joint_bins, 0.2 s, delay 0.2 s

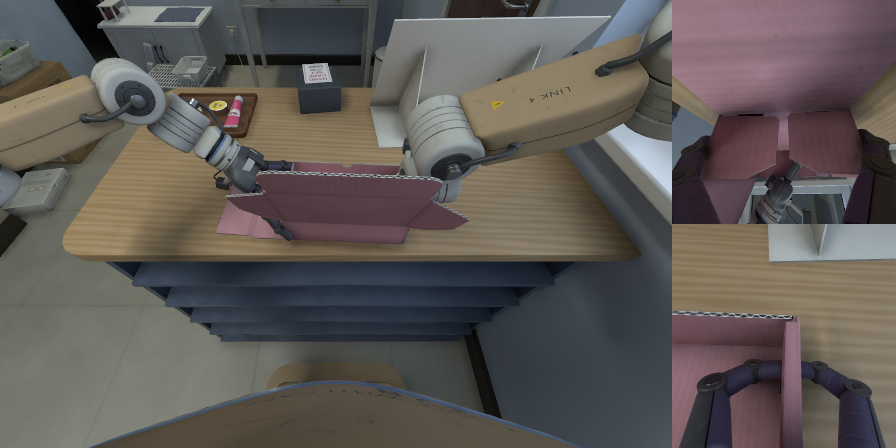R joints 105 7 -119 103 -65 -31 -82, 496 -130 864, 61 -3 -79, -5 -100 0, 5, tips 0 -9 128, 0 13 130. L joints 83 30 -82 79 -60 22 -41, 451 83 891, -4 -68 -73, 100 -6 -1, 126, tips 0 85 139, 0 -86 138. Torso joints 451. Base. Head 0 54. Camera 95 3 1311, 58 0 -81, 0 -100 0

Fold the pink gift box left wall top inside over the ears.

128 128 128 128 128 128 128 0 128 128 128 128 128 128 128 128 128 128 128 128 128 255 128 128 128 128 128 128 128 128 128 128 128 128
